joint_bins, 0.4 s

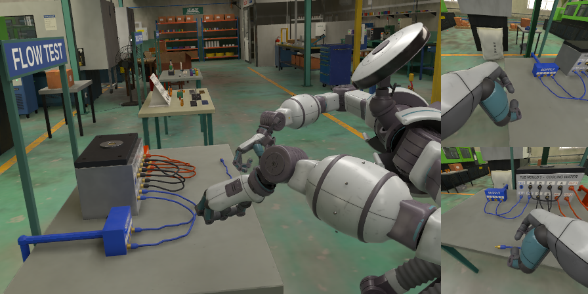R joints 127 79 -98 128 -90 37 -136, 611 -204 104, -14 53 -83, 97 25 -1, 10, tips 24 37 133, 26 80 135, 9 54 93. L joints 148 100 -102 132 -104 56 -107, 599 400 206, 23 -52 -83, -91 -41 1, 9, tips 24 -38 133, 26 -79 135, 9 -54 93. Torso joints 313. Base. Camera 387 1325 667, 21 -94 -28, -98 -20 -5

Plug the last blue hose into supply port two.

112 106 125 113 149 118 84 22 128 128 128 128 128 128 128 128 128 129 128 126 128 127 127 128 19 128 128 128 128 128 128 128 128 128 130 128 128 128
